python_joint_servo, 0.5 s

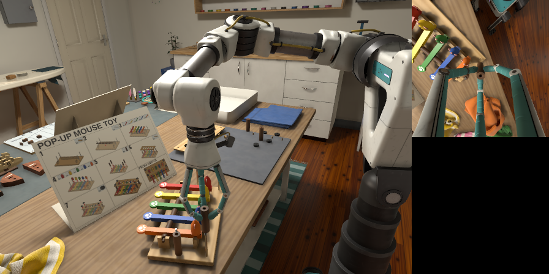R joints 104 -3 -107 79 -74 74 148, 451 203 161, 0 3 -100, -35 94 3, 14, tips 0 -13 199, 12 7 199, -12 7 200. Torso joints 337. Base. Camera 313 690 612, 23 -87 -44, -97 -23 -4
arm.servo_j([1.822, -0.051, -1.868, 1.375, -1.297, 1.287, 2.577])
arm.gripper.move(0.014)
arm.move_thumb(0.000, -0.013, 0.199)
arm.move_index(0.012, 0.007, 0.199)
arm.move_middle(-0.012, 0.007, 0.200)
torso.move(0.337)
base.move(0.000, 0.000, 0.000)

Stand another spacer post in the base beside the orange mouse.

arm.servo_j([1.808, -0.052, -1.881, 1.382, -1.317, 1.266, 2.586])
arm.gripper.move(0.000)
arm.move_thumb(-0.001, -0.001, 0.195)
arm.move_index(-0.005, -0.001, 0.192)
arm.move_middle(0.008, -0.004, 0.192)
